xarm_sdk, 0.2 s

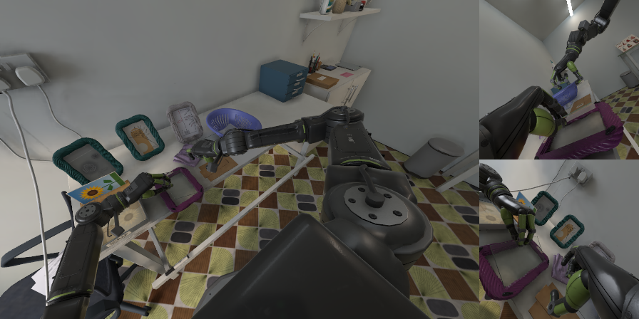R 509 -193 100, 26 12 -96, 87 41 29, 34, tips 15 13 110, 15 80 111, 6 44 75, -10 40 66, -21 39 60. L 525 -55 61, 6 -74 -67, -13 66 -74, 0, tips 15 -39 124, 24 -51 126, 6 -53 125, -11 -43 56, -22 -42 51. Base. Camera 85 -52 577, 53 -43 -73, -63 -78 0
right.set_servo_cartesian([509.4, -193.4, 100.0, 163.1, 0.0, 115.2])
right.set_gripper_position(302)
right.move_thumb(15.3, 13.0, 109.7)
right.move_index(15.4, 80.3, 110.8)
right.move_middle(6.2, 43.8, 74.6)
right.move_ring(-10.2, 40.1, 65.7)
right.move_little(-21.5, 38.6, 59.5)
left.set_servo_cartesian([524.8, -55.1, 60.9, -132.0, -3.3, -172.2])
left.set_gripper_position(0)
left.move_thumb(15.3, -39.1, 124.5)
left.move_index(23.9, -50.6, 125.6)
left.move_middle(5.8, -52.6, 124.9)
left.move_ring(-10.5, -42.7, 55.8)
left.move_little(-22.0, -41.9, 50.7)
base.move(0.0, 0.0, 0.0)

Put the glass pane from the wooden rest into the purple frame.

right.set_servo_cartesian([509.5, -193.6, 99.8, 163.1, 0.0, 115.2])
right.set_gripper_position(300)
right.move_thumb(15.4, 12.9, 109.6)
right.move_index(15.4, 80.4, 110.8)
right.move_middle(6.4, 43.7, 73.8)
right.move_ring(-10.3, 40.1, 65.7)
right.move_little(-21.2, 38.5, 59.5)
left.set_servo_cartesian([524.6, -51.5, 50.7, -136.6, -2.9, -172.0])
left.move_thumb(17.9, -51.8, 120.2)
left.move_index(22.2, -44.1, 122.9)
left.move_middle(5.5, -48.3, 122.8)
left.move_ring(-9.8, -42.2, 55.6)
left.move_little(-21.5, -41.9, 50.6)
base.move(0.0, 0.1, 0.0)
